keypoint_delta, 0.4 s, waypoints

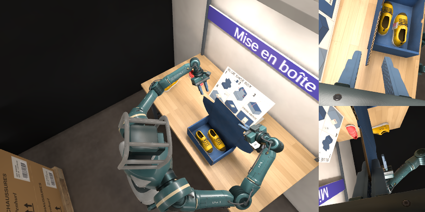R 371 1002 457, -44 49 75, -86 0 -51, 2. L 203 1040 737, 31 81 -49, -85 1 -52, 34. Base. Camera 1352, -8 85 52, 100 10 0

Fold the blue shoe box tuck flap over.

R448511469532486519542499525 B500500500
